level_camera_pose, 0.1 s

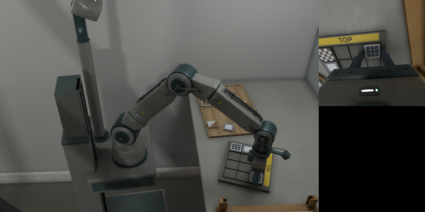R 358 1054 917, 0 100 0, -32 0 -95, 54. Base. Camera 1096, -2 61 80, 100 3 0
R590763479500600500468500405054 B500500500

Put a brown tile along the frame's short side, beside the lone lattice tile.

R588761487500600500469500405054
